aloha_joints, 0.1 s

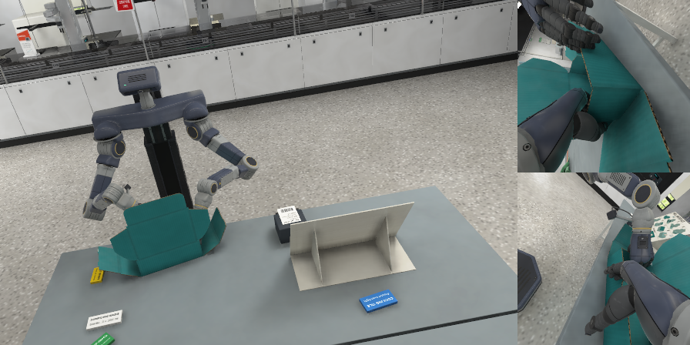R joints 38 44 -55 100 69 -93 -38, 431 -83 863, 0 1 -100, 17 99 1, 96, tips 15 -12 123, 21 106 124, 4 106 126, -11 107 121, -29 105 102. L joints 43 52 -79 93 54 -53 -51, 563 86 823, 55 11 -83, -17 99 2, 0, tips 9 -42 123, 20 -53 125, 1 -54 126, -12 -54 122, -29 -54 110. Torso joints 503. Base. Camera 2021 159 1932, -86 13 -50, 23 96 -14
[0.756, 0.911, -1.371, 1.619, 0.934, -0.928, -0.888, 0.00, 0.009, -0.042, 0.123, 0.020, -0.053, 0.125, 0.001, -0.054, 0.126, -0.012, -0.054, 0.122, -0.029, -0.054, 0.110, 0.662, 0.770, -0.969, 1.753, 1.196, -1.630, -0.670, 1.00, 0.015, -0.012, 0.123, 0.021, 0.106, 0.124, 0.004, 0.106, 0.126, -0.011, 0.107, 0.121, -0.029, 0.105, 0.102, 0.503, 0.000, 0.000, 0.000]

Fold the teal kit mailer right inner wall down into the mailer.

[0.771, 0.847, -1.425, 1.648, 0.709, -0.888, -0.816, 0.00, 0.020, -0.080, 0.100, 0.020, -0.032, 0.115, 0.005, -0.040, 0.119, -0.012, -0.050, 0.120, -0.027, -0.051, 0.109, 0.653, 0.778, -0.966, 1.738, 1.196, -1.625, -0.671, 1.00, 0.015, -0.012, 0.123, 0.022, 0.106, 0.124, 0.004, 0.106, 0.126, -0.013, 0.107, 0.122, -0.028, 0.104, 0.102, 0.502, 0.000, 0.000, 0.000]
